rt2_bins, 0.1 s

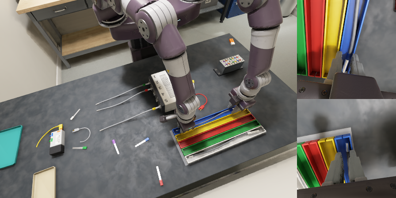R 515 -47 38, 0 1 -100, -100 0 -1, 16. L 514 227 36, -1 0 -100, -100 -1 1, 20. Base. Camera 737 -226 715, -54 11 -84, 33 94 -9

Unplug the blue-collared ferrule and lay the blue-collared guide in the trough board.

0 126 128 135 128 128 128 211 127 128 135 128 128 128 200 128 128 128
